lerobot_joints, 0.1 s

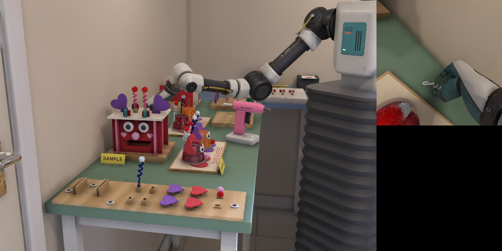R joints 30 28 71 3 -71 29, 549 -523 17, -5 -7 -100, 78 -62 0, 14, tips 15 27 124, 15 67 125, 6 43 73, -10 42 64, -22 39 59. Torso joints 360. Base. Camera 1346 811 434, -56 -78 -27, -81 58 0
{"j1.pos": 30.3, "j2.pos": 28.1, "j3.pos": 70.7, "j4.pos": 2.6, "j5.pos": -70.9, "j6.pos": 29.5, "grip.pos": 14, "thumb_x.pos": 15.2, "thumb_y.pos": 26.5, "thumb_z.pos": 124.4, "index_x.pos": 15.2, "index_y.pos": 67.1, "index_z.pos": 125.1, "middle_x.pos": 6.0, "middle_y.pos": 43.0, "middle_z.pos": 73.3, "ring_x.pos": -9.7, "ring_y.pos": 41.5, "ring_z.pos": 64.4, "little_x.pos": -21.5, "little_y.pos": 39.0, "little_z.pos": 59.4, "t1.pos": 359.7, "forward.pos": 0.0, "left.pos": 0.0, "turn_left.pos": 0.0}

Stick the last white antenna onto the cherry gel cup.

{"j1.pos": 31.4, "j2.pos": 29.2, "j3.pos": 74.7, "j4.pos": 3.6, "j5.pos": -75.8, "j6.pos": 28.9, "grip.pos": 14, "thumb_x.pos": 15.5, "thumb_y.pos": 26.7, "thumb_z.pos": 124.4, "index_x.pos": 15.0, "index_y.pos": 66.6, "index_z.pos": 125.0, "middle_x.pos": 6.0, "middle_y.pos": 44.0, "middle_z.pos": 74.2, "ring_x.pos": -9.7, "ring_y.pos": 41.1, "ring_z.pos": 64.5, "little_x.pos": -21.3, "little_y.pos": 39.0, "little_z.pos": 59.1, "t1.pos": 359.8, "forward.pos": -0.1, "left.pos": 0.1, "turn_left.pos": 0.0}
